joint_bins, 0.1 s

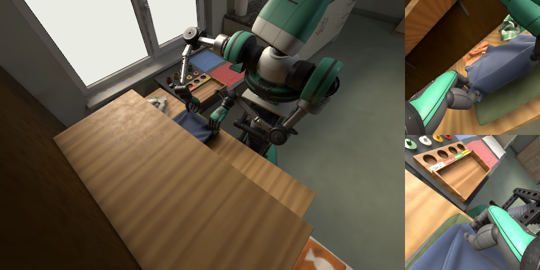R joints 62 91 -80 123 89 -88 -147, 279 -381 74, 25 -1 -97, -97 2 -25, 1, tips 21 33 123, 21 51 126, 4 47 126, -12 47 122, -27 49 109. L joints 36 -5 -90 103 -23 -104 80, 296 -182 75, 27 -2 -96, -96 7 -27, 0, tips 26 -49 120, 19 -65 126, 2 -47 124, -12 -49 122, -27 -51 110. Torso joints 260. Base. Camera 824 254 949, -41 -41 -81, -65 76 -6

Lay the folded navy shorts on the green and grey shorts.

126 126 127 126 129 126 128 0 128 128 128 128 128 128 128 128 128 128 128 128 128 128 128 126 128 128 128 130 128 127 0 128 128 128 128 128 128 128 128 128 128 128 128 128 128 128 128 128 128 128
